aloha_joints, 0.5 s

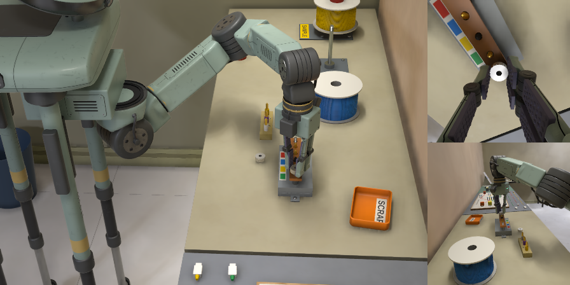R joints -38 116 71 101 60 102 -128, 640 -152 803, 0 0 -100, 84 -54 0, 22. Torso joints 369. Base. Camera 579 -1369 1719, -8 81 -58, 100 7 -4
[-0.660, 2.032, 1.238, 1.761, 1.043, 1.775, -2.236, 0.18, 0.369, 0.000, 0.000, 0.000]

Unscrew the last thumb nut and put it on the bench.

[-0.670, 2.071, 1.258, 1.752, 1.012, 1.752, -2.825, 0.10, 0.369, 0.000, 0.000, 0.000]
